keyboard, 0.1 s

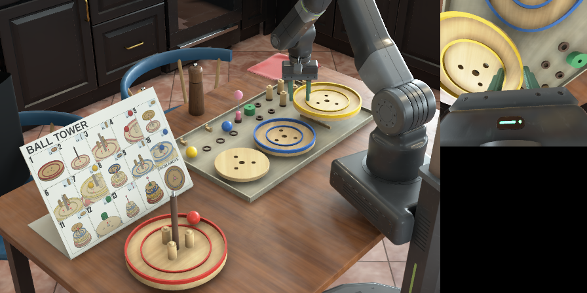R 249 1076 1939, 5 100 0, -100 5 8, 42. Base. Camera 1152, 0 55 84, 100 1 0

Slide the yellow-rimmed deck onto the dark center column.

> a2 r9 s3 e1 x11
